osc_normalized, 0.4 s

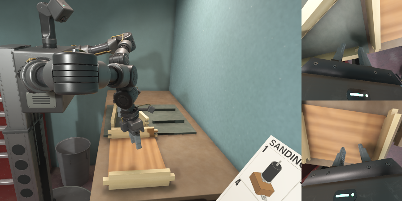R 444 -352 110, 20 7 -98, 35 -94 0, 40. L 398 -37 108, 0 -1 -100, -51 -86 0, 40. Base. Camera 369 -1061 538, 17 93 -32, 99 -16 5

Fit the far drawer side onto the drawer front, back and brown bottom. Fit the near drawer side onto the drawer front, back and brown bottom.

[0.076, 0.597, 0.001, 0.035, -0.064, 0.506, 0.26, -0.117, 0.436, 0.004, -0.003, 0.000, -0.760, 0.26, 0.000, 0.000, 0.000]
